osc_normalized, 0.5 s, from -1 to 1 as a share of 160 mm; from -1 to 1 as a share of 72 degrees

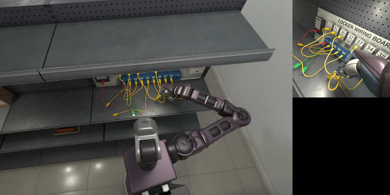R 416 -204 1226, 10 34 -93, 98 13 15, 0, tips 12 34 106, 16 41 105, 4 43 107, -11 38 102, -23 40 91. Base. Camera -13 17 2001, 48 -13 -87, -28 -96 -1

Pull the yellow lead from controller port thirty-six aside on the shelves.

[-0.119, -0.293, -0.164, -0.036, 0.031, -0.102, 1.00, 0.000, 0.000, 0.000, 0.000, 0.000, 0.000, 0.000, 0.000, 0.000, 0.000, 0.000, 0.000, 0.000, 0.000, 0.000, 0.000, 0.000, 0.000]
